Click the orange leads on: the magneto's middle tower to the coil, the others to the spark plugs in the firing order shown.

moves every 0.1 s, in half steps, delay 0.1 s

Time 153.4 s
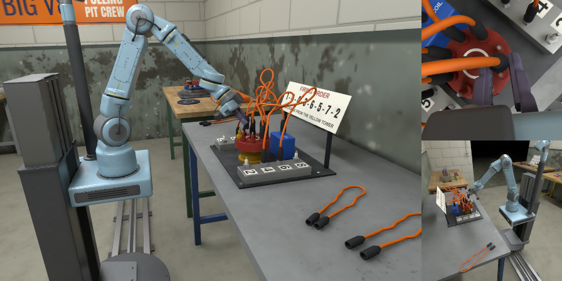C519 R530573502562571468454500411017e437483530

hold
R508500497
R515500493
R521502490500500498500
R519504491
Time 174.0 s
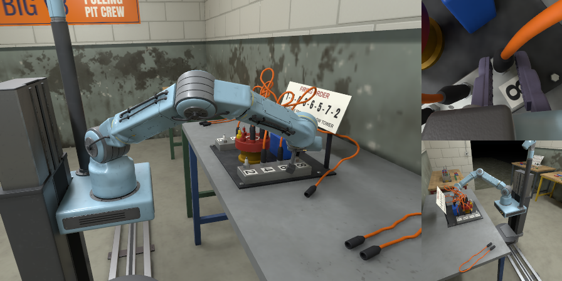C519 R568595485517563575598500478025e487531423

R499492504485500505500
R500496500487500504500
R502496500492500501500
hold
R502500500
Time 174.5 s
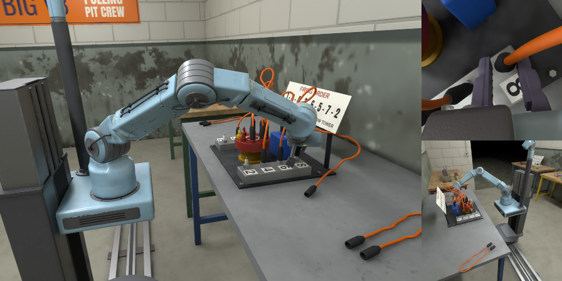C519 R568593485516570569598500478025e487526429

R500502500500500500475
R500502500
hold
hold
hold
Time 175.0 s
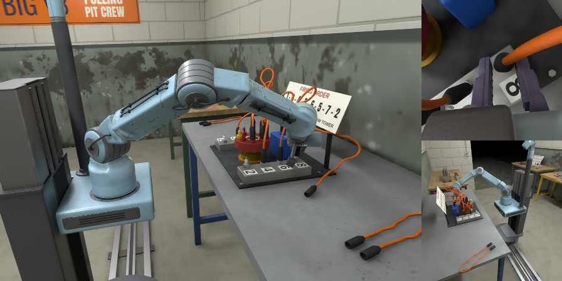C519 R568593485516570569598500478019e487526429

hold
hold
hold
hold
hold
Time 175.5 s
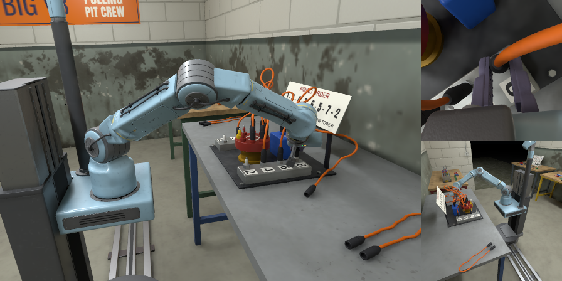C519 R568593485515570569598500478017e487526429

R500508500498500500500
R502520498
R502538498
R500550498
R502554498
R502550500
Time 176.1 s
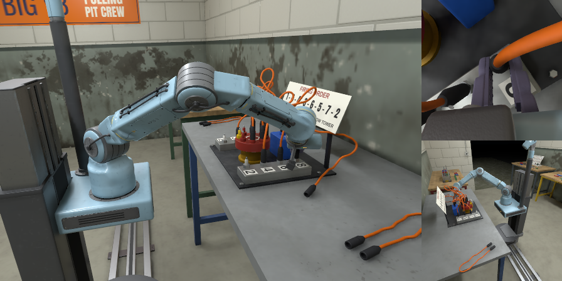C519 R568595485517569570598498478018e488529427

R502528500
R502504500
R502496500
R502492500
hold
